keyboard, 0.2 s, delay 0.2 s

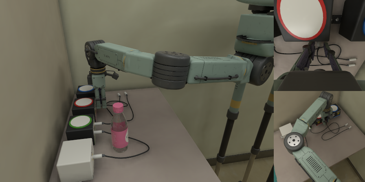R -166 412 736, 0 100 0, -16 0 99, 27. Base. Camera 464, 0 43 90, 100 1 0

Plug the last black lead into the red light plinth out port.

> d2 r5
